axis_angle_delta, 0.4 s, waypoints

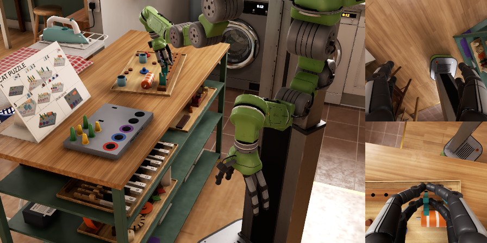R -26 -705 115, -25 24 -94, 71 71 -1, 0, tips 18 -6 146, 18 7 146, -18 11 147, -18 -11 148. L 423 308 226, 0 0 -100, 0 -100 0, 126, tips 18 74 147, 18 -74 147, -18 -74 147, -18 74 147. Base. Camera 1089 948 1016, -50 -69 -53, -81 59 1

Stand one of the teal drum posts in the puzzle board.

right position: 1.6 -0.4 3.5; rotation: 0.01 0.00 1.00 13.5; thumb: 0.0 0.2 -0.1; index: 0.0 -0.3 -0.1; middle: 0.0 -0.8 -0.3; ring: 0.0 0.8 -0.3
left position: 0.0 0.0 0.0; rotation: -0.88 -0.48 -0.01 0.1
base: 0.0 0.0 0.0
